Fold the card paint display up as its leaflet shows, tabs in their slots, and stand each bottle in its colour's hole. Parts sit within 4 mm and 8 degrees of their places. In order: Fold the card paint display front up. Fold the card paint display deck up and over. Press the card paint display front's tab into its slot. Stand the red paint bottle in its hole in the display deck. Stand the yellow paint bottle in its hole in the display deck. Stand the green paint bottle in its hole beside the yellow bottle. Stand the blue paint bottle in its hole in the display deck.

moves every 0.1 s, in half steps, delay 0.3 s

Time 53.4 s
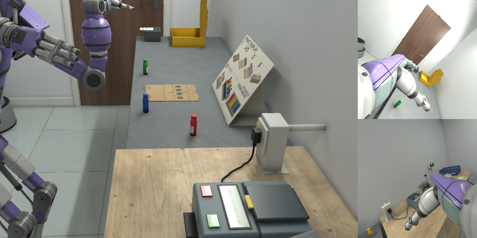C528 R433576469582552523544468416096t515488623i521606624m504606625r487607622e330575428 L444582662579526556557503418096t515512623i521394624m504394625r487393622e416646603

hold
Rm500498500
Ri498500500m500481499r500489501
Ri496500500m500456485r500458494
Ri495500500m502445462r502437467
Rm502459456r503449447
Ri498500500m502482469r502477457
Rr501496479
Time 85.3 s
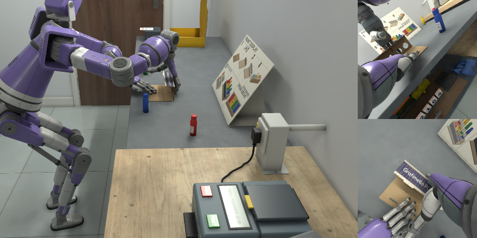C528 R483666645436576490575565512096t515464606i520630607m504631608r488631604e448634591 L454688647518598491407520532029t556396574i527357597m505346601r483356598e408659733

R477478498499498502500e493472485
R473482497i502491506m500496502e488474479
R469486498501498498500i502490507m500495503e485480476
R467492497501500498500m500494503e485484476
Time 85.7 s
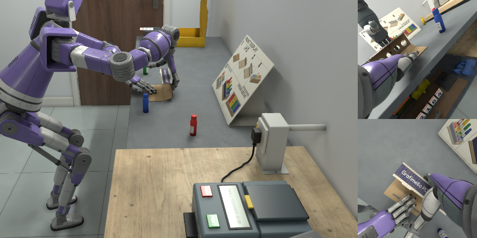C528 R480661645434574489573567512096t515464606i520632605m504634606r488631604e448629592 L454688647518598491407520532029t556396574i527357596m504347602r482356598e408659733

R465500496501500496500i502490507m500494503e482492473
R470506496502498494500e483500475
R496508499501498496500m500495502 Lr499502503
R525504502501498496500m500497502
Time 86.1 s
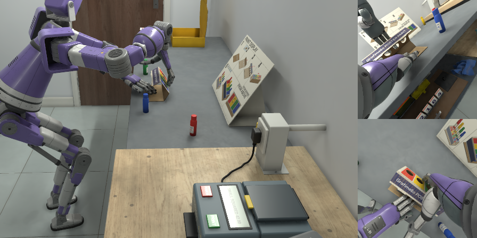C528 R474657644438578490577563512096t515464606i521630607m504632607r488631604e445623587 L454688647518598491407520532029t556396574i527357596m504346602r482356598e408659733

R537498502502500494500i502495503m500499501
R537490502503500492500i501497501m500503499 Lr500502502
R527476501503500486500i500499500 Lr500501502
R513468500502500482500i499501499
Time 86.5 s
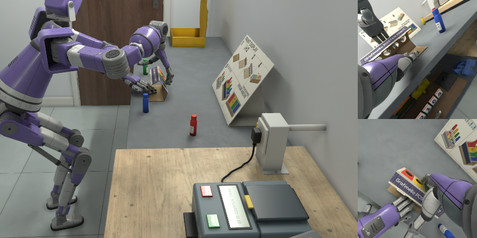C528 R476657644444582490581557513096t515464606i522625610m504627610r488631604e444623584 L454688647518598491407520532029t556396574i527357596m504347602r482356598e408659733

R504476499502500488500i499503498m500501499
Ri499504498 Lr500503503
Ri499504497 Lr500504504
Ri499503498 Lr500503503
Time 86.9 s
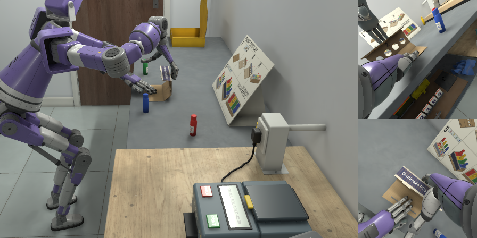C528 R480652644453588492587547514096t515464606i522624610m504630608r488631604e444622584 L454688647518598491407520532029t556396574i527357596m504346602r482355598e409659733

Lr500501501
hold
L502530505
L508518503e511478491
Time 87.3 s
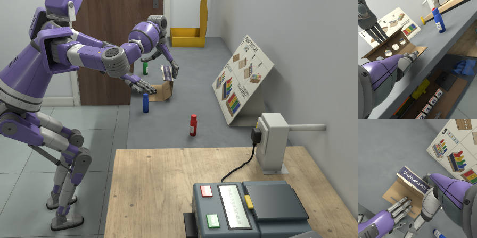C528 R480651644454588492587547514096t515464606i521629607m504630608r488631604e443621584 L454688647518598491407520532029t556396574i527357596m504347602r482356598e409659733

L515504501e520456490
L520494498e523446489
L520490498m498524517r500499499e521448488
L520488498m499520512e517456487
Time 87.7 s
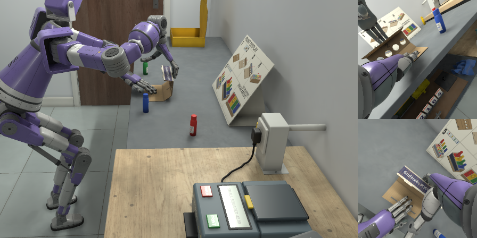C528 R480651644454588492587547514096t515464606i521630607m504630608r488631604e443621584 L454687647517598492407519532028t556396574i527357596m505350605r482356599e409657733

L520484498m498511508e515456488
L515478499m498505503e513454487
L509472499m498498500e509462493
L492472499m499492495e505474498
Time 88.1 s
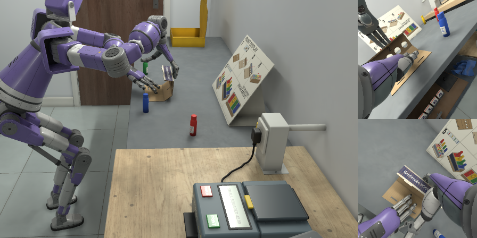C528 R480652644454588492587547514096t515464606i521630607m504630608r488631604e444621584 L458682646513599493406515532020t556396574i527357596m505366618r482355598e413646732

L472478501m501482486e503478503
L454496503m501483485e501486511
L439510504499498502500m501487488e498500512
L435516505m501494494
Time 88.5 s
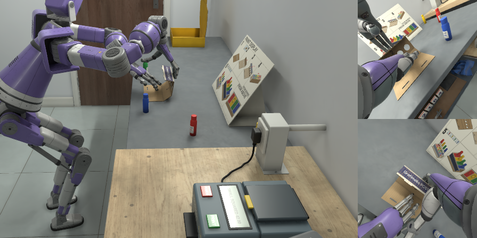C528 R480652644453588492587547514096t515464606i521630607m504630608r488631604e444621584 L458676646509599494406510532021t556396574i527357596m503363617r482355598e415639731

L439514504502498501500
L461510501
L487504500
hold
